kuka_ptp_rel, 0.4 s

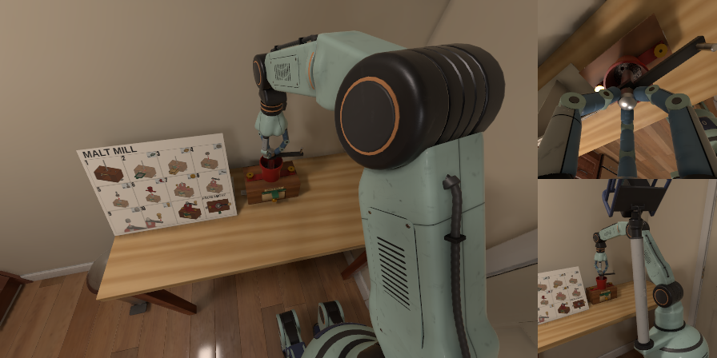R joints -10 23 78 -2 68 166, 528 96 1010, 0 0 -100, -90 -43 0, 19, tips 0 -18 145, 15 9 146, -15 9 145. Torso joints 215. Base. Camera 51 196 1458, 62 -12 -77, -19 -98 0

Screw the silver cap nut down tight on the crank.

PTP_REL {A1 -0.02, A2 -0.04, A3 -0.10, A4 0.00, A5 0.15, A6 0.01}
GRIP(24.7)
SET_thumb({thumb_x 0.0, thumb_y -17.2, thumb_z 6.5})
SET_index({index_x 20.9, index_y 12.2, index_z 11.1})
SET_middle({middle_x -20.0, middle_y 11.5, middle_z 10.5})
